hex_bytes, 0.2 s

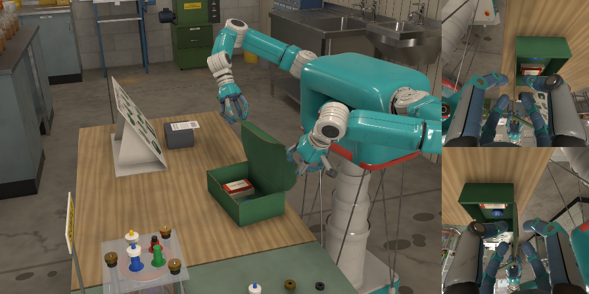R 38 569 1431, 27 81 -52, 88 -42 -21, 33, tips 0 -23 123, 23 0 123, 0 23 123, -23 0 123. L 201 573 1082, -24 82 52, -38 41 -83, 30, tips 0 22 123, 22 0 123, 0 -22 122, -21 0 123. Base. Camera 777, -1 43 90, 100 3 0

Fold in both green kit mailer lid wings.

80F80C94B8108017F8CCD8008387FF7C28007FF8007C980084380080080B7F7937800800800CC28007C08027CB80080880083B7FE8478007FE800800800
